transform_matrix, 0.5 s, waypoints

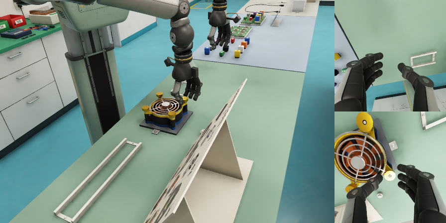R 506 79 78, -1 3 -100, -12 99 3, 34, tips 0 -27 145, 23 25 147, 0 25 146, -23 25 146. L 370 395 162, -1 -2 -100, 10 -99 2, 34, tips 0 27 145, 23 -25 147, 0 -25 147, -23 -25 146. Base. Camera 1149 -475 573, -68 49 -54, 62 78 -8
right matrix: -0.993 -0.117 -0.012 0.506 -0.117 0.993 0.029 0.079 0.008 0.030 -1.000 0.078; gripper: 0.034; thumb: 0.000 -0.027 0.145; index: 0.023 0.025 0.147; middle: 0.000 0.025 0.146; ring: -0.023 0.025 0.146
left matrix: 0.995 0.102 -0.007 0.370 0.102 -0.995 -0.018 0.395 -0.009 0.017 -1.000 0.162; gripper: 0.034; thumb: 0.000 0.027 0.145; index: 0.023 -0.025 0.147; middle: 0.000 -0.025 0.147; ring: -0.023 -0.025 0.146
base: 0.000 0.000 0.000

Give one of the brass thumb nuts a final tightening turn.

right matrix: -0.694 -0.719 -0.036 0.505 -0.720 0.693 0.020 0.083 0.010 0.040 -0.999 0.079; thumb: 0.000 -0.026 0.145; ring: -0.023 0.024 0.147
left matrix: 0.995 0.102 -0.007 0.370 0.102 -0.995 -0.017 0.395 -0.009 0.016 -1.000 0.162; thumb: 0.000 0.026 0.145; index: 0.023 -0.024 0.146
